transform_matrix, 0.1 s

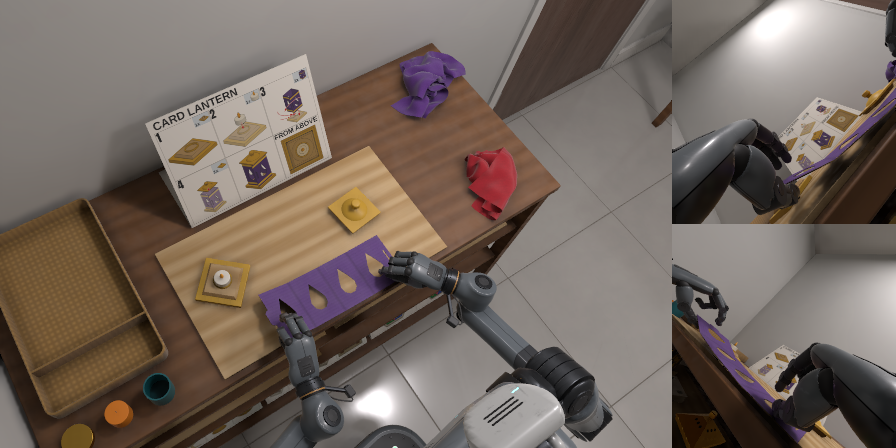R 470 -257 882, 70 39 -59, 51 30 80, 1, tips 17 35 123, 25 61 125, 6 44 75, -13 40 67. L 507 22 906, 84 -15 -52, -47 30 -83, 30, tips 17 -23 124, 26 -69 125, 6 -70 125, -13 -40 67. Camera 188 289 2239, 30 -35 -89, -65 -76 8
right matrix: -0.497 0.510 0.702 0.470 0.867 0.304 0.394 -0.257 -0.013 0.804 -0.594 0.882; gripper: 0.001; thumb: 0.017 0.035 0.123; index: 0.025 0.061 0.125; middle: 0.006 0.044 0.075; ring: -0.013 0.040 0.067
left matrix: -0.275 -0.466 0.841 0.507 -0.944 0.295 -0.146 0.022 -0.180 -0.834 -0.521 0.906; gripper: 0.030; thumb: 0.017 -0.023 0.124; index: 0.026 -0.069 0.125; middle: 0.006 -0.070 0.125; ring: -0.013 -0.040 0.067

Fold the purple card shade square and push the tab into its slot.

right matrix: -0.497 0.512 0.701 0.470 0.868 0.304 0.393 -0.257 -0.012 0.804 -0.595 0.880; gripper: 0.007; thumb: 0.016 0.029 0.124; index: 0.025 0.062 0.125
left matrix: -0.283 -0.369 0.886 0.502 -0.906 0.405 -0.120 0.013 -0.314 -0.837 -0.449 0.926; gripper: 0.021; thumb: 0.017 -0.028 0.124; index: 0.025 -0.063 0.125; middle: 0.006 -0.065 0.125
